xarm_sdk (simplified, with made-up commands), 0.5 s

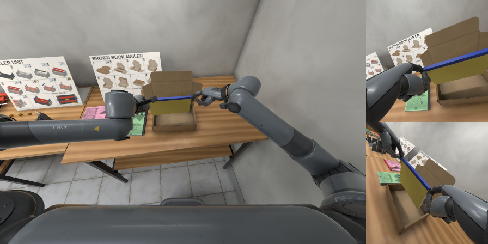R 540 -96 198, 4 22 -97, 77 61 17, 0, tips 35 78 95, 29 109 120, 6 40 65, -13 37 60. L 493 160 208, 10 -20 -97, -92 -40 -1, 0, tips 35 -78 94, 29 -108 121, 6 -40 65, -13 -37 59. Base. Head 0 54. Camera 125 -1 647, 59 0 -81, 0 -100 0
right.set_servo_cartesian([540.0, -96.3, 197.7, 170.1, -8.3, 129.9])
right.set_gripper_position(0)
right.move_thumb(35.3, 77.6, 94.8)
right.move_index(29.4, 108.7, 120.1)
right.move_middle(5.6, 39.8, 65.1)
right.move_ring(-13.0, 37.2, 59.6)
left.set_servo_cartesian([493.0, 160.3, 207.6, -179.1, -13.2, -66.9])
left.set_gripper_position(0)
left.move_thumb(35.3, -77.6, 93.8)
left.move_index(29.4, -108.4, 120.7)
left.move_middle(5.6, -40.5, 64.8)
left.move_ring(-13.0, -37.3, 59.1)
base.move(0.0, 0.0, 0.0)
head.move(-0.1, 54.1)

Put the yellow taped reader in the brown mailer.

right.set_servo_cartesian([534.7, -84.1, 199.8, 169.6, -8.4, 132.6])
right.move_thumb(35.3, 77.7, 94.8)
right.move_index(31.4, 125.8, 112.3)
right.move_middle(5.6, 39.9, 65.0)
right.move_ring(-13.0, 36.7, 60.2)
left.set_servo_cartesian([490.5, 152.1, 210.3, -178.9, -13.9, -70.1])
left.move_thumb(35.3, -77.4, 94.0)
left.move_index(29.5, -104.6, 122.5)
left.move_middle(5.6, -40.7, 65.1)
left.move_ring(-12.8, -37.4, 59.8)
base.move(1.1, 0.0, -0.7)
